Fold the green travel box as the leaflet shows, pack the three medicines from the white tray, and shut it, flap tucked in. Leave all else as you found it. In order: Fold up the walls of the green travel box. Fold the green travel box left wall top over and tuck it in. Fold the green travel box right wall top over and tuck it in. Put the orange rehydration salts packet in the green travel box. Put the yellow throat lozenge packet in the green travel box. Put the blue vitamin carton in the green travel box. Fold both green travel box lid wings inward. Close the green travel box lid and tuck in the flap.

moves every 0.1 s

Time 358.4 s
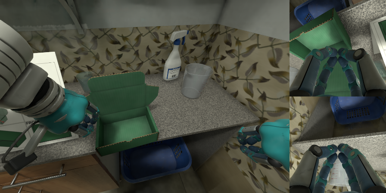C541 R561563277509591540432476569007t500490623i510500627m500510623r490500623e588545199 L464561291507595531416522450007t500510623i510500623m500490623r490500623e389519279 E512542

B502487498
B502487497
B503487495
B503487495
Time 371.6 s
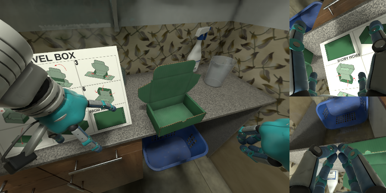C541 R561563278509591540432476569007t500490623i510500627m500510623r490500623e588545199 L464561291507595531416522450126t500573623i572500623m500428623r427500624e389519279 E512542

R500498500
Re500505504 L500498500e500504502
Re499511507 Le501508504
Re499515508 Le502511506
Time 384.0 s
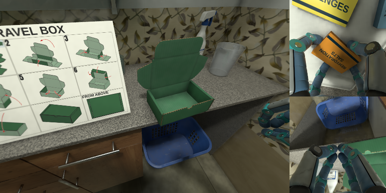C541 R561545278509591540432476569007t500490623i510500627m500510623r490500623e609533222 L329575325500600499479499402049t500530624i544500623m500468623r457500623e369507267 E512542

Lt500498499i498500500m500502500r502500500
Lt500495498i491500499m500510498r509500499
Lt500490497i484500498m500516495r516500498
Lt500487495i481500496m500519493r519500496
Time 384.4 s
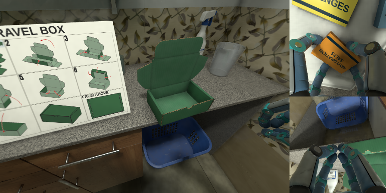C541 R561545278509591540432476569007t500490623i510500627m500510623r490500623e609533222 L329575325500600500478500402046t500528623i543500623m500469623r458500623e369507267 E512542

Lm500517494
Li482500497
Lt500489496
R500494500e502493501 L500495500e500496499
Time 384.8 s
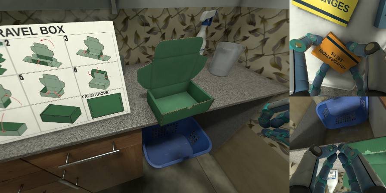C541 R561545278509591540432476569007t500490623i510500627m500510623r490500623e609533222 L329575325500600500478500402044t500527623i542500623m500470623r459500623e369507267 E512542

R500486500e503484502 L500487500e501488500
R500479499e503478502 L500479500e501482500
R500478499e503476502 L501477500e501481500
R500481499e503478501 L500481499e501482501
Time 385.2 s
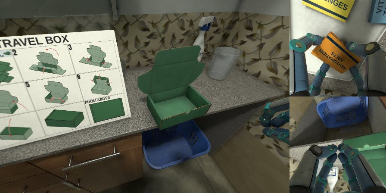C541 R561545277509591540432476569007t500490623i510500627m500510623r490500623e610531223 L329575326500600500478500402044t500527623i542500623m500470623r459500623e369507267 E512542

R500487500e502484500 L500487499e501487501
Re502493500
hold
hold
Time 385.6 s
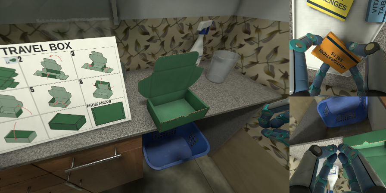C541 R561545278509591540432476569007t500490623i510500627m500510623r490500623e611531223 L329576325500600500478500402044t500527623i542500623m500470623r459500623e369507267 E512542

hold
hold
hold
Le497495500
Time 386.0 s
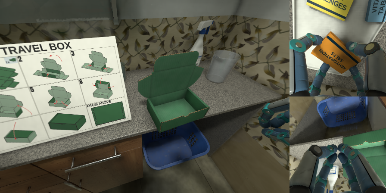C541 R561545278509591540432476569007t500490623i510500627m500510623r490500623e611531223 L329575326500600500478500402044t500527623i542500623m500470623r459500623e369507267 E512542

Le494491499
Le493490498
L500499500e494491499
Le495491500
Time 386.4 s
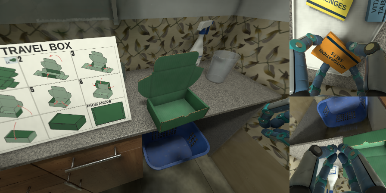C541 R561545278509591540432476569007t500490623i510500627m500510623r490500623e611531223 L329576326500600500478500402044t500527623i542500623m500470623r459500623e366503266 E512542

L501496496
L506489482
L512484469500501499500
L519486460500502497500
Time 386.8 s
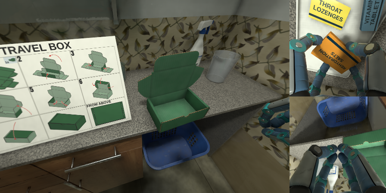C542 R561545278509591540432476569007t500490623i510500627m500510623r490500623e611531223 L331573320500600500478500402044t500527623i542500623m500470623r459500623e360501254 E512542

L525492458500502496500e484488447
L528496457500502496500
L529498457500502495500
L529499455500502495500
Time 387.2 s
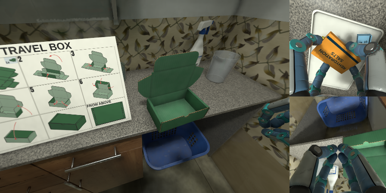C541 R561545278509591540432476569007t500490623i510500627m500510623r490500623e611531223 L343570299506600500475501403044t500527623i542500623m500470623r459500623e354496231 E512542

L529499456500502495500
L531499459500502495500
L534501462500502494500
L537502464500503494500
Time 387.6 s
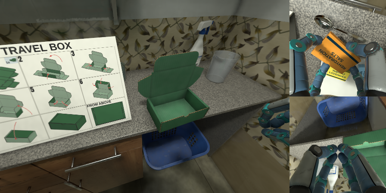C541 R561545278509591540432476569007t500490623i510500627m500510623r490500623e611531223 L357570281513599500473504404044t500527623i542500623m500470623r459500623e355493213 E512542

L539503466501503493500
L541503470501503493500
L542502477501503493500t500490497i482499497m501517494r517499497
L544501491501503493500
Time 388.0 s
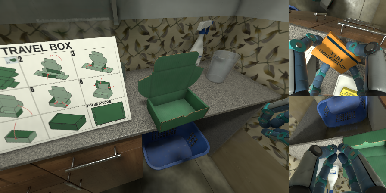C541 R561545278509591540432476569007t500490623i510500627m500510623r490500623e611531223 L375571268523597501469508405044t500527623i542500623m500470623r459500623e359493201 E512542

L547501504501502493500
L549500512501502493500
L549499514501502493500i483499497m501517494r517499496
L550499515502502493500
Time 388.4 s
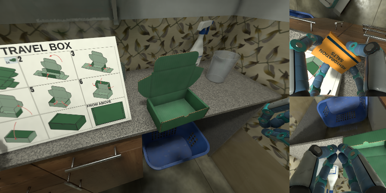C541 R561545278509591540432476569007t500490623i510500627m500510623r490500623e611531223 L394572271532595502467513406045t500528623i542500623m500470623r459500623e360500204 E512542

L550499516502501493500e503521521
L549498516502501494500
L549497515501501496500
L550497514501501498500
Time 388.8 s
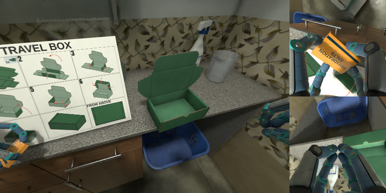C541 R561545278509591540432476569007t500490623i510500627m500510623r490500623e611531223 L419571278541591503467518407045t500528623i542500623m500470623r459500623e363511214 E512542

L551496515502501499500
L550495515501501500500e522533531
L550494515501501500500i483499497m501517494r517499497
L550494515501501500500i483499497m501517494r517499497
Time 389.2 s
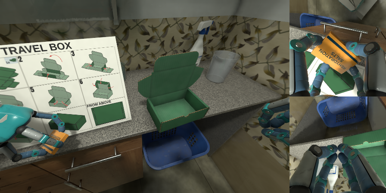C541 R561545278509591540432476569007t500490623i510500627m500510623r490500623e611531223 L442570285541591505465520408045t500528623i542500623m500470623r459500623e372525228 E512542

L550495514501501500500i483499497m501517494r517499497
L550494515502501501500i483499497m501517494r517499497
L550492515502501502500i483499497m501517494r517499497
L550490515501501503500i483499497m501517494r517499497
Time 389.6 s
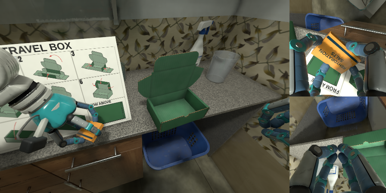C541 R561545278509591540432476569007t500490623i510500627m500510623r490500623e611531223 L464568292540592506464522410045t500528623i542500623m500470623r459500623e388536245 E512542

L549490515501500504500i483499497m501517494r517499497
L549489515502500504500i483499497m501517494r517499497e550511536
L549489516502500504500i483499497m501517494r517499497
L549491518500500506500i483499497m501517494r517499497
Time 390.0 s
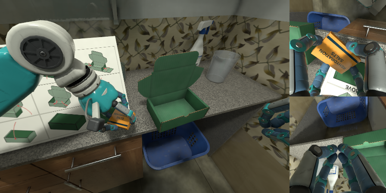C541 R561545278509591540432476569007t500490623i510500627m500510623r490500623e611531223 L486563299534594508462522410045t500528623i542500623m500470623r459500623e409540262 E512542

L548495520499500508500i483499497m502517494r517499497
L547499523499500509500i483499497m502517494r517499497
L546502526499500511500i483499497m502517494r517499497
L545503527498499512500i483499497m502517494r517499497
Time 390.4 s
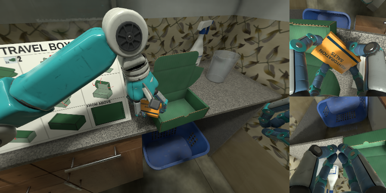C541 R561545278509591540432476569007t500490623i510500627m500510623r490500623e611531223 L507563309519598507459514410045t500528623i542500623m500470623r459500623e434535277 E512542

L545503527498499512500i483499497m502517494r517499497
L542503524498500511500i483499497m502517494r517499497
L537502521498500509500i483499497m502517494r517499497
L527501516499500507500i483499497m502517494r517499497
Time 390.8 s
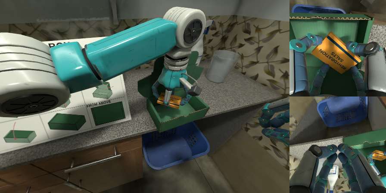C541 R561545278509591540432476569007t500490623i510500627m500510623r490500623e611531223 L525565319502600503458504409045t500528623i542500623m500470623r459500623e459520286 E512542

L513500508i483499497m502517494r517499497
Li483499497m502517494r517499497
Li483499497m502517494r517499497
Li483499497m502517494r517499497
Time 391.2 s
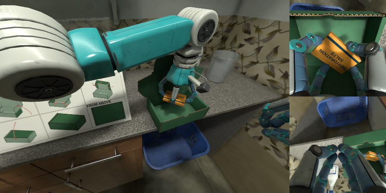C541 R561545278509591540432476569007t500490623i510500627m500510623r490500623e611531223 L529565321499600503458503409045t500528623i542500623m500470623r459500623e464516287 E512542

Li483499497m502517494r517499497
L500500499i483499497m502517494r517499497
L499511499i483499497m502517494r517499497
L499523499i483499497m502517494r517499497
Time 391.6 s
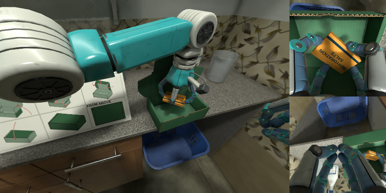C541 R561545278509591540432476569007t500490623i510500627m500510623r490500623e611531223 L528568321499600503458503409045t500528623i542500623m500470623r459500623e464516287 E512542

L500529499i483499497m502517494r517499497
L500528499i483498497m502517494r517499497
L500524499i483498497m502517494r517499497e505498498
L500518500i483498497m502517494r517498497e503496501
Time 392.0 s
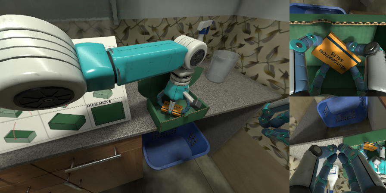C541 R561545278509591540432476569007t500490623i510500627m500510623r490500623e611531223 L528580321499600503458502409045t500528623i542500623m500470623r459500623e466517284 E512542

L500513500i483498497m502517494r517498497e503496502
L499511499500499500500i483498497m502517494r517498497e503498501
L499505500i483498497m502517494r517498497e502499500
Li483498497m502517494r517498497e501500500
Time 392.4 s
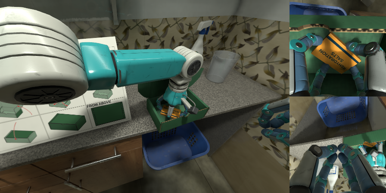C541 R561545278509591540432476569007t500490623i510500627m500510623r490500623e611531223 L528586321499600503458503409045t500528623i542500623m500470623r459500623e467516285 E512542

L500499499i483498497m502517494r517498496
Li483498497m502517494r517498496
Li483498497m502517494r517498496
Li483498497m502517494r517498497
Lt500507500i507500500m500495500r493500500
hold
Li507500500r493500500
Lt500506500i507500500m500495500r493500500
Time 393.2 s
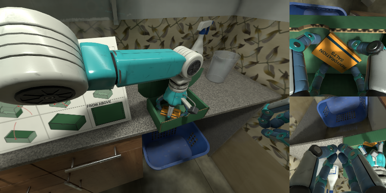C541 R561545278509591540432476569007t500490623i510500627m500510623r490500623e611531223 L528586321499600503458503409054t500534623i546500623m500466623r454500623e467516285 E512542

Li506500500m500498500r498500500
Li504500500
Lt500499500i501500500m500501500r502500500
Lt500498500i496500500
Lt500496500i493500500
Lt500495500i493500500
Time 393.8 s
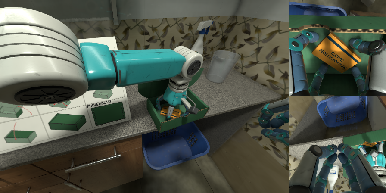C541 R561545278509591540432476569007t500490623i510500627m500510623r490500623e611531223 L528586321499600503458503409058t500535623i548500623m500464623r452500623e467516285 E512542

Lt500494500i493500500
Lt500495500i495500500
Lt500498500i497500500
L500493500t500502500i501500500
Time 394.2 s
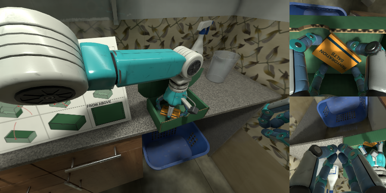C541 R561545278509591540432476569007t500490623i510500627m500510623r490500623e611531223 L528586321499600503458503409052t500530623i543500623m500465623r452500623e467516285 E512542

L500479500t500506500i505500500
L500468499
L500465499
L496468497t500502500m500499500
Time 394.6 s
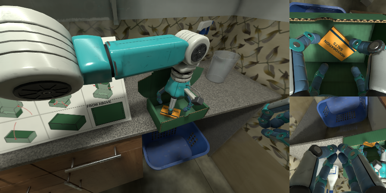C541 R561545278509591540432476569007t500490623i510500627m500510623r490500623e611531223 L529576321499600503458503409057t500535623i546500623m500465623r452500623e464516287 E512542

L490472494500501498500
L481479488501501495500
L469486481502500492500
L460492476502500490500e443530489
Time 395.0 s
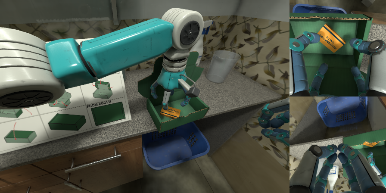C541 R561545278509591540432476569007t500490623i510500627m500510623r490500623e611531223 L520565316506600505458507409059t500536623i547500623m500464623r452500623e450523287 E512542

L457494474502500489500e440528484
L458494473502501489500
L458495473502501488500
L458496475501500489500
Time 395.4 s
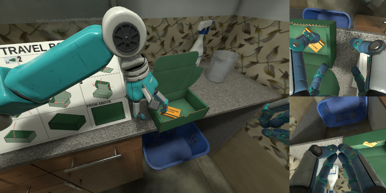C541 R561545278508591540432476569007t500490623i510500627m500510623r490500623e611531223 L502563305524597508460518410059t500536623i547500623m500464623r452500623e424534278 E512542

L457497476500500491500
L456500478500500493500
L455503479499500495500
L465503484499500497500
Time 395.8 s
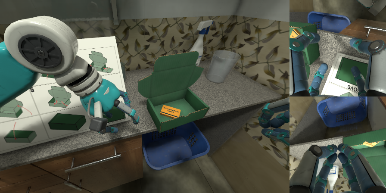C541 R561545278509591540432476569007t500490623i510500627m500510623r490500623e611531223 L482563296535593508463522410059t500536623i547500623m500464623r452500623e401536264 E512542

L482501492
hold
hold
hold
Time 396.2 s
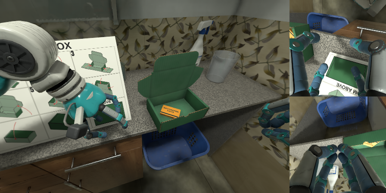C541 R561545278509591540432476569007t500490623i510500627m500510623r490500623e611531223 L478563294536593508463522410059t500536623i547500623m500464623r452500623e396535261 E512542

hold
L498498499
L495498500499500499500e499503492
L489499502498500498500e499506484
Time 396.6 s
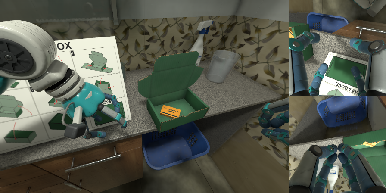C541 R561545278509591540432476569007t500490623i510500627m500510623r490500623e611531223 L477563294537593507463521410059t500536623i547500623m500464623r452500623e396536259 E512542

L484499502498500497500e499507478
L479499501498500497500e498508472
L472500500499499497500e498508467
L465502498498499497500e498507462
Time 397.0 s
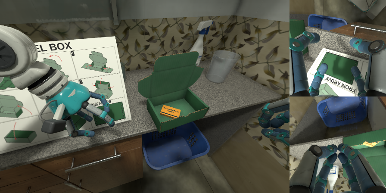C541 R561545278509591540432476569007t500490623i510500627m500510623r490500623e611531223 L469563295540591504464520409059t500536623i547500623m500464623r452500623e395539248 E512542

L458504496498499497500e498506459
L453506492499498498500e499504456
L450506487499497499500e500501455
L448506483499497500500e500498456
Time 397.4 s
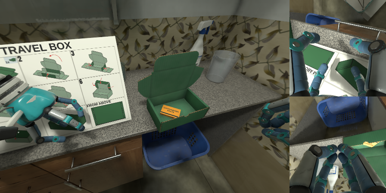C541 R561545278509591540432476569007t500490623i510500627m500510623r490500623e611531223 L447566292544590503468519407059t500536623i547500623m500464623r452500623e394541228 E512542

L449506479499498501500e501496459
L452504477499498501500e502494462
L458503477499498501500e502493466
L465502478499498502500e502494472
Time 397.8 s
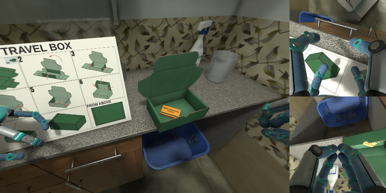C541 R561545278509591540432476569007t500490623i510500627m500510623r490500623e611531223 L428568284544590503471517406059t500536623i547500623m500464623r452500623e394538212 E512542

L473500482e502495479
L482499488500499501500e501496486
L491499494e500498493
L497499498500500501500
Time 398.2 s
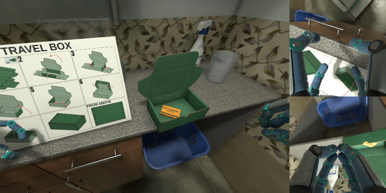C541 R561545278509591540432476569007t500490623i510500627m500510623r490500623e611531223 L418569277542591504472517405059t500536623i547500623m500464623r452500623e395536205 E512542

hold
hold
L480501494498497503500e480485492
L460502488497495505500e462470484
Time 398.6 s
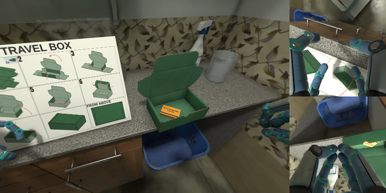C541 R561545278509591540432476569007t500490623i510500627m500510623r490500623e611531223 L416569277541591503472516405059t500536623i547500623m500464623r452500623e391534204 E512542

L453502486497495506500e468471483
L453501486498495506500e483480486
L453501487497494506500
L454502487497494506500
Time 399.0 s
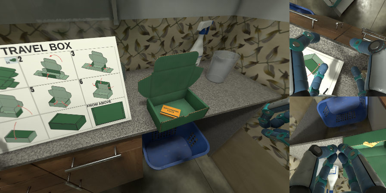C541 R561545278509591540432476569007t500490623i510500627m500510623r490500623e611531223 L393570270531595502480508402059t500536623i547500623m500464623r452500623e381524197 E512542

L454502491497494507500
L455500498497494507500
L458498509498493506500
L461497519498492506500
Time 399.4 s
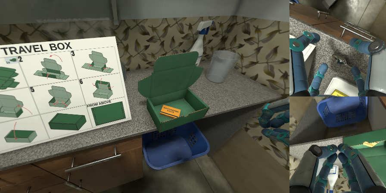C541 R561545278509591540432476569007t500490623i510500627m500510623r490500623e611531223 L375571268523597500488503401059t500536623i547500623m500464623r452500623e375519199 E512542

L462496527498491507500
L463495531498491507500
L466495535498491506500e488501539
L470496537499492506500
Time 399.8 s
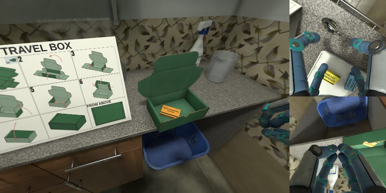C541 R561545278509591540432476569007t500490623i510500627m500510623r490500623e611531223 L356570283513599499503499400059t500536623i547500623m500464623r452500623e369519214 E512542

L473497539499492507500
L476498541500492507500
L478498543500491506500
L480497541500492506500
